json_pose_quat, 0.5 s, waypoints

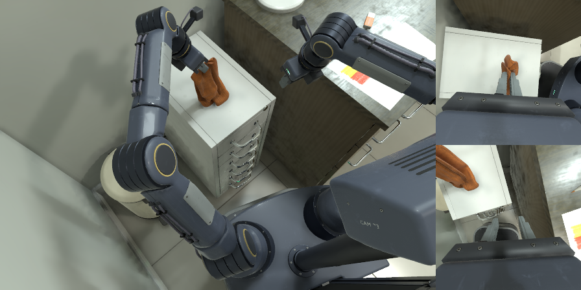R 403 -117 788, 29 5 -95, 15 -99 0, 44. L 543 93 775, 9 -43 -90, -94 -34 7, 6. Base. Camera 1 231 1456, 40 -13 -91, -35 -94 -2
{"right": {"position": [0.403, -0.117, 0.788], "rotation": [0.012, -0.986, -0.073, -0.150], "gripper": 0.044}, "left": {"position": [0.543, 0.093, 0.775], "rotation": [0.158, 0.801, -0.554, 0.163], "gripper": 0.006}, "base": [0.000, 0.000, 0.000]}

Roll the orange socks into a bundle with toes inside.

{"left": {"position": [0.580, 0.106, 0.724], "rotation": [0.096, 0.793, -0.566, 0.205], "gripper": 0.005}}
